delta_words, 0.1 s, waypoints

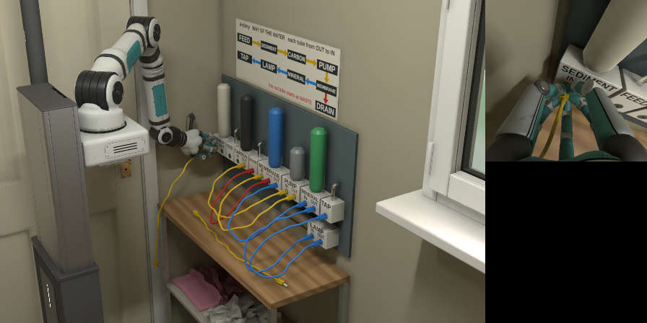R -128 952 2465, 69 45 57, 32 52 -79, 7, tips 0 -13 145, 11 -4 144, 6 9 144, -6 11 145, -15 0 146. Base. Camera 1956, 0 38 93, 100 1 0

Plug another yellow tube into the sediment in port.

R right 5 down 3 away 7 tipleft 1 open 25t500529477i463513464m478469464r522467463l542507462 B501500500
